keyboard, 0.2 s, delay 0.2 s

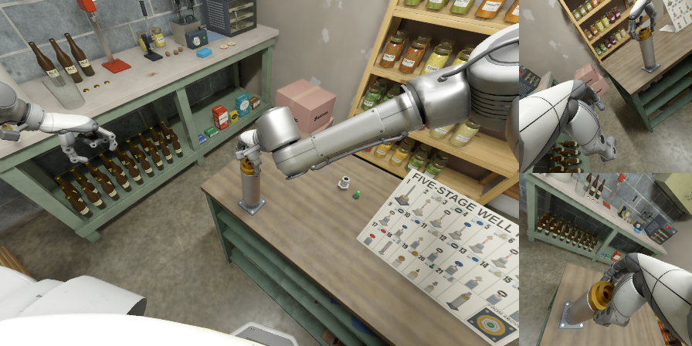R -29 493 451, -1 100 -1, -46 0 89, 54, tips 13 14 134, 26 84 136, 7 85 135, -10 43 68. L -463 455 455, 5 100 -6, -73 0 -69, 37, tips 13 -14 128, 16 -88 129, 7 -47 80, -11 -43 71. Base. Camera 707, 0 76 65, 100 0 0

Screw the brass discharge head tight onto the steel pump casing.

R> d1 e24 x15 ring 0 1 -2
